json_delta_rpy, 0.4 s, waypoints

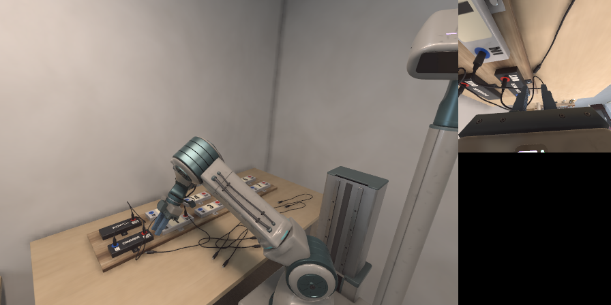R 231 -531 92, 58 -3 -81, 5 100 -1, 26. Base. Camera 504 187 646, -63 -72 -30, -76 65 4

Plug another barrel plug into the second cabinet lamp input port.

{"arm": {"position": {"x": 19.5, "y": 10.2, "z": -37.1}, "rotation": {"roll": -0.8, "pitch": -10.4, "yaw": -24.0}}, "base": {"forward": 0.1, "left": 0.0, "turn_left": 0.0}}
